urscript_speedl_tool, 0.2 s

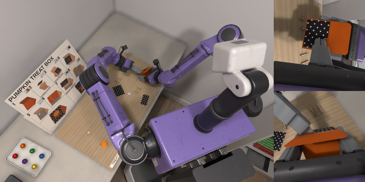R 124 982 637, -52 64 57, 74 0 67, 77. L 85 960 636, 81 58 -6, 48 -72 -49, 0. Base. Camera 1074, 7 88 46, 100 -8 0

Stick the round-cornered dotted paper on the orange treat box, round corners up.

speedl(in_tool([0.000, 0.000, 0.000, 0.00, 0.00, 0.00]), a=5) # right
rq_move(63) # right
speedl(in_tool([0.010, -0.003, -0.016, 0.01, -0.03, 0.00]), a=5) # left
rq_move(220) # left
set_base([0.000, 0.000, 0.00])
